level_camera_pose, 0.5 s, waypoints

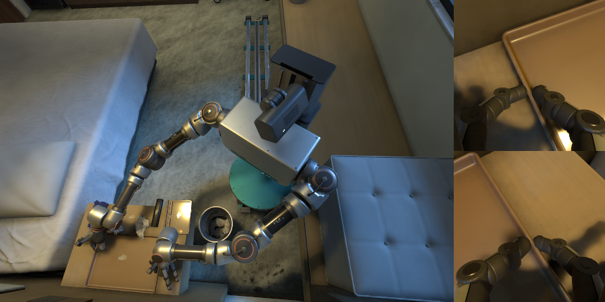R -734 1098 1, -37 72 -59, -85 0 53, 0, tips 0 -7 143, 23 93 136, 0 11 146, -23 97 134. L -402 1097 -96, -37 72 -59, -85 0 53, 4, tips 0 12 144, 23 -90 139, 0 -9 146, -23 -95 136. Base. Camera 1117, -6 90 43, 100 7 0
R317774250463572441415500553000t500500500i500500500m500500500r500500500 L399774226463572441415500553004t500500500i500500500m500500500r500500500 B500500500

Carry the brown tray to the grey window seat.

R317764250463572441416500554000t500524485i500486508m500461472r500489508 L399764226463573442416500554000t500473484i500507504m500539472r500513508
